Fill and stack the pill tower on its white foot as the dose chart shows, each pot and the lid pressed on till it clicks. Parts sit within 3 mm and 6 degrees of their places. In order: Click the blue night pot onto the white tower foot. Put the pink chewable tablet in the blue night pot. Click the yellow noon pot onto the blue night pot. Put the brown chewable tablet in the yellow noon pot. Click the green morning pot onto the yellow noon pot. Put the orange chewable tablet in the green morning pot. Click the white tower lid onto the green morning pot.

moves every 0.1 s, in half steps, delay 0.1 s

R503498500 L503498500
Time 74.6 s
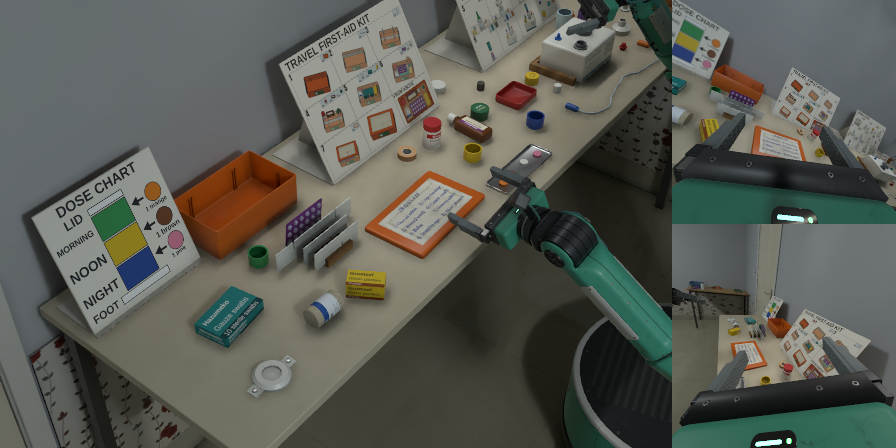C540 R618742717408506461461467586110e724809765 L558760579436514576568464564110e660811510

R503494500 L503494500
R503486500e500488500 L503484500e500486500
R502474499e502474499 L502472499e500474500
R503462500e500464500 L502462499e500462500
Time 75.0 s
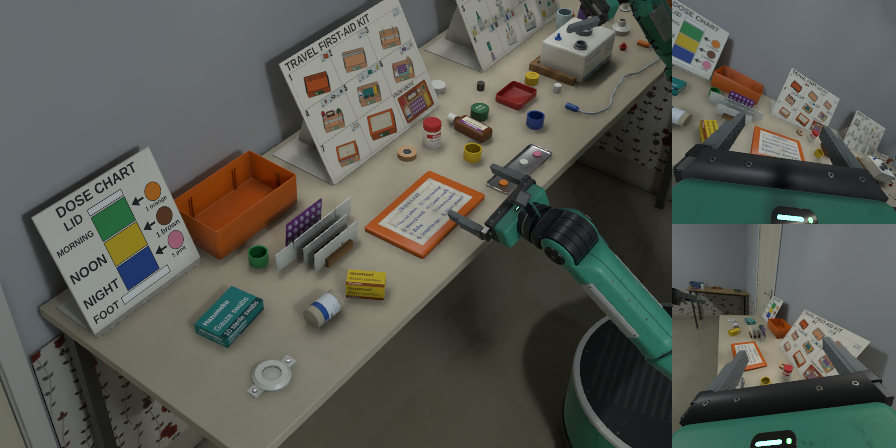C540 R618740718408507461461467586110e723808766 L558758579436514576568464564110e660810510

R503452500e494458502 L503452500e496458498
R503446500e491452504 L503446500e492452496
R502452499e495456503 L503452500e496456498
R503458500e500460500 L503458500e498460501
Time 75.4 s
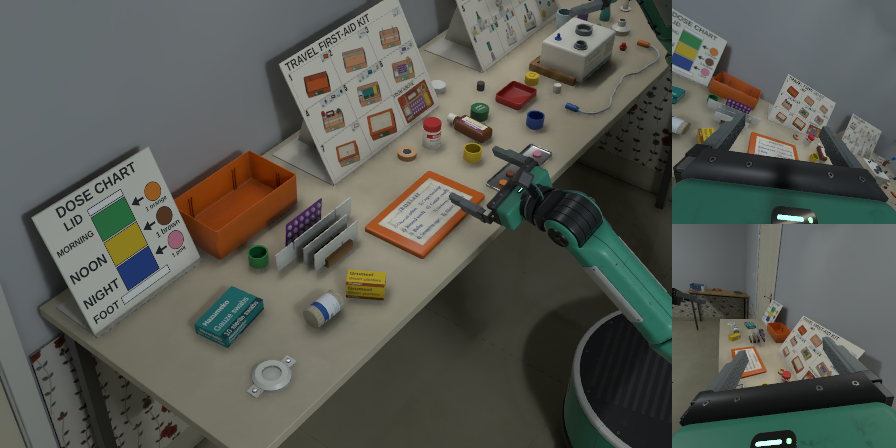C540 R618730718408506461461467586110e722799766 L558748579436514576568464564110e659801509

R503460500e502462499 L503458500e498460501
R503458500e500460500 L503456500e499458498
R503458500e500460500 L502456499e499458498
R503458500e500460500 L502458499e500458500
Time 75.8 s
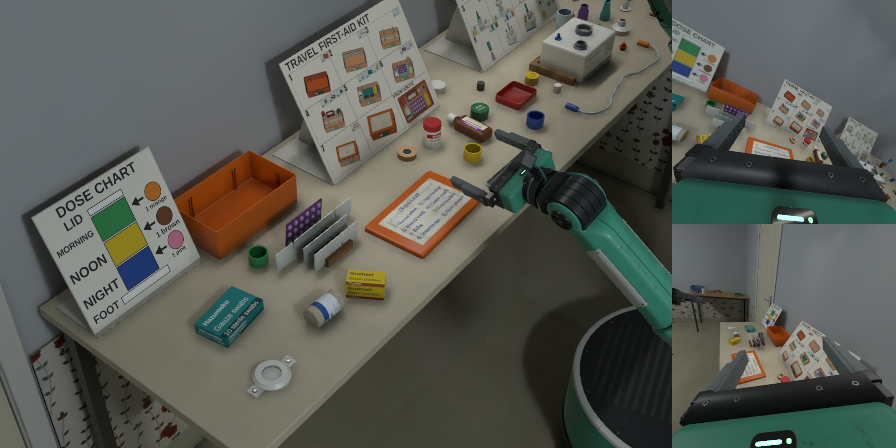C540 R618721718408507461461467586110e722790766 L558739579436514576568464564110e659792509

R503460500e502460499 L503460500e500460500
R503460498e502462499 L503460500e501460502
R504456499e499460498 L503456500e498458501
R503456500e499458498 L503456500e498458501
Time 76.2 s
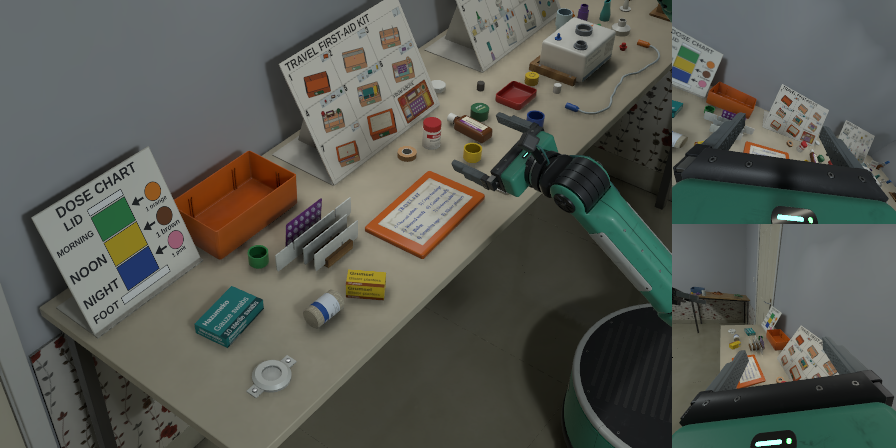C540 R618712717408507461461467586110e722781766 L558730579436514576568464564110e659783509

R503456500e500458500 L503456500e500458500
R503462500e503462498 L504462499e503460500
R503472500e511468495 L504470499e507466503
R503486500e508482494 L503484500e505480504
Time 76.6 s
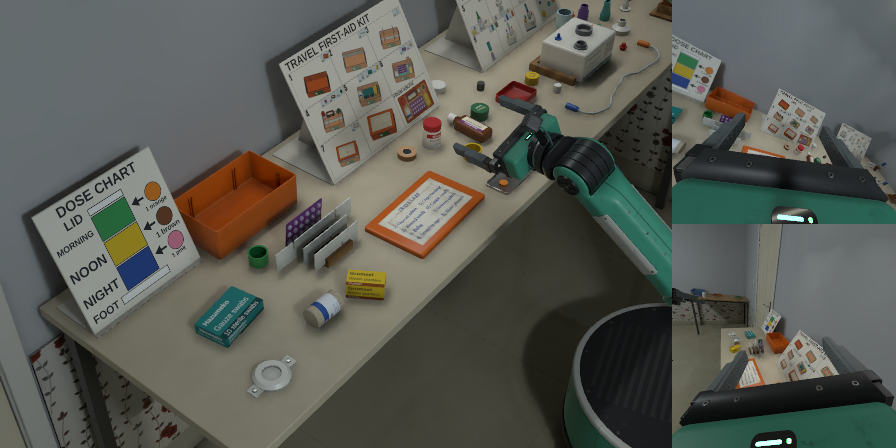C540 R618704718408507461461467586110e722772766 L558722579436514576568464564110e659773509

Re502494499
R502498499
hold
hold
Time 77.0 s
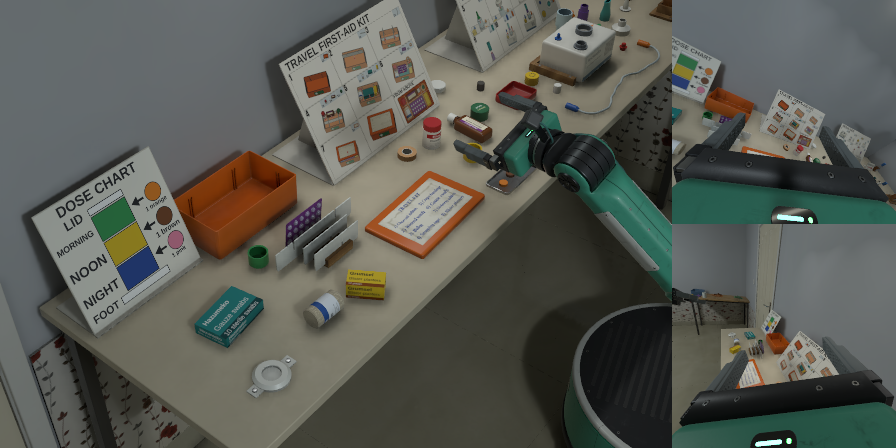C540 R618703717408507461461467586110e724769765 L558721579436514576568464564110e660771510

hold
B501504497
B502513489
B504526479
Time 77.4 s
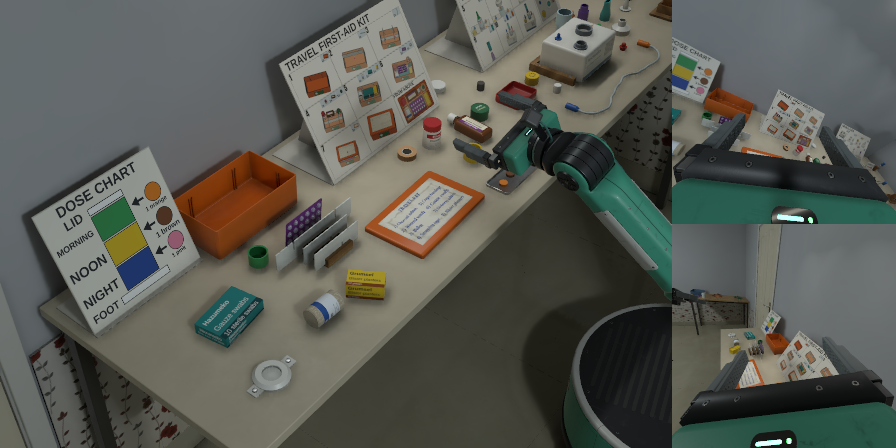C540 R619702718408506461461467586110e724769765 L557720580437514576568464564110e659771509

B506538469
B509548461
B511555456
B511559452
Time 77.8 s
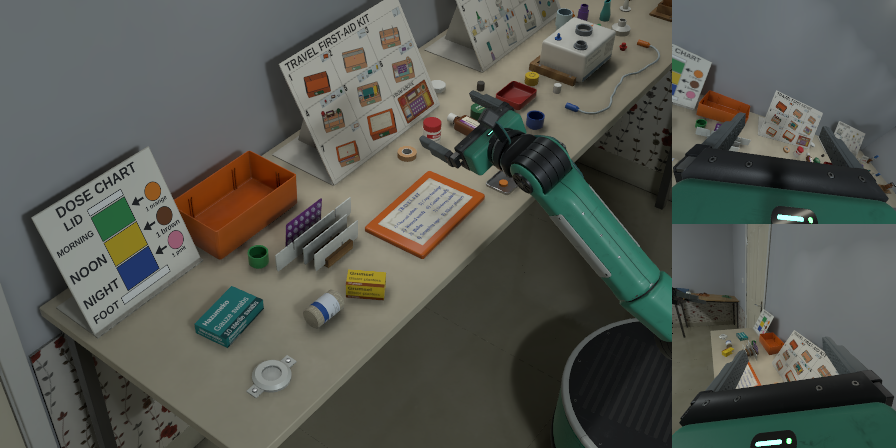C540 R617702712405506471470467589110e726769751 L542720581445514582574464556110e640771502

B512561449
B512560451
B511556454
B509548460
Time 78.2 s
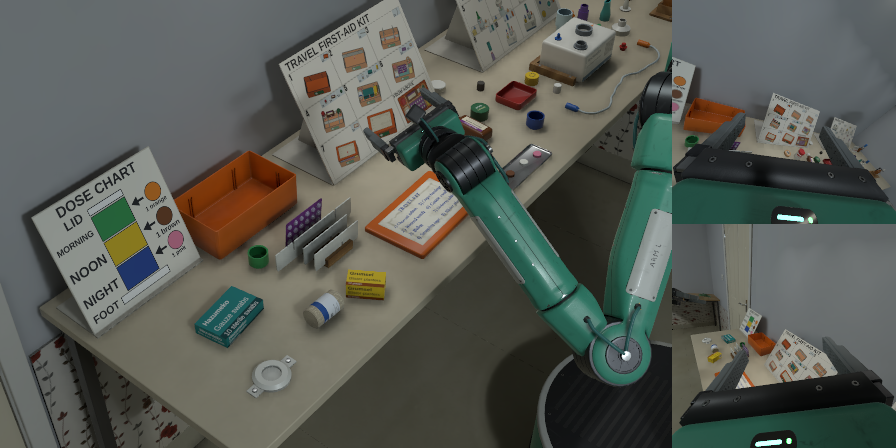C540 R614702705401507485484467593110e728769727 L520721587458514590582464544110e605771494

B507539468
B504528478
B502515487
hold
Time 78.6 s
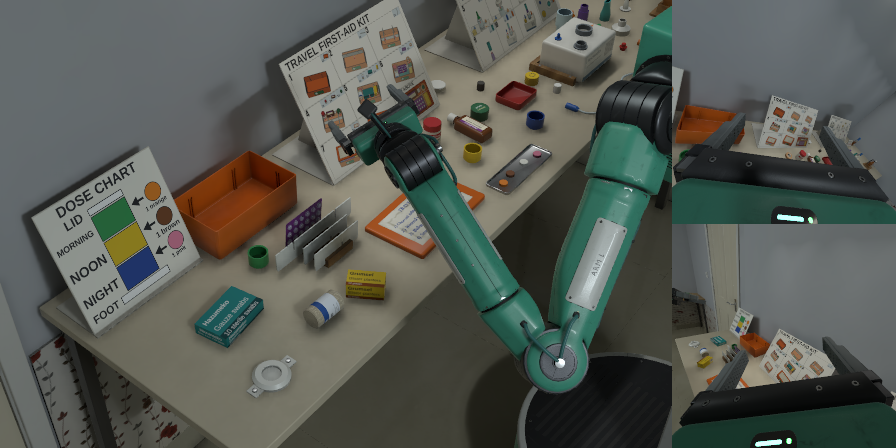C540 R611702701400507494492467594110e728769711 L508721592466514593586464537110e581771492

hold
hold
hold
hold
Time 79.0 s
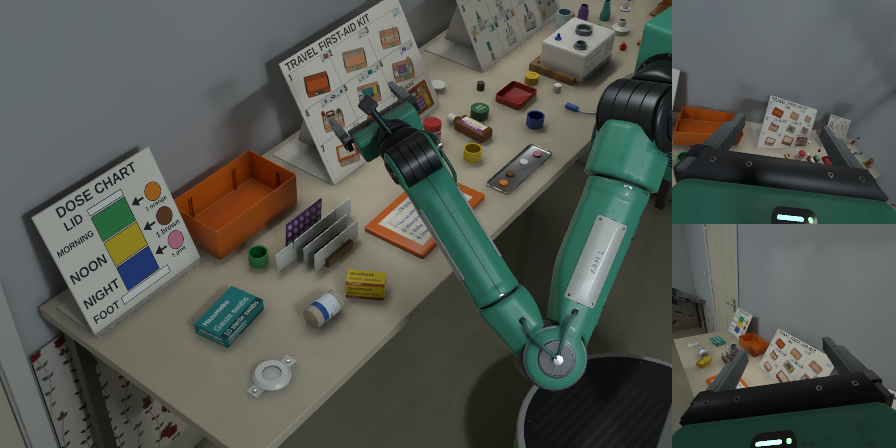C540 R613702702400506494493467594110e728769710 L508720593466514593586464537110e580771492

L502498499
L506496505503502500500
L508496514507506500500
L509496523512508499500e498510514
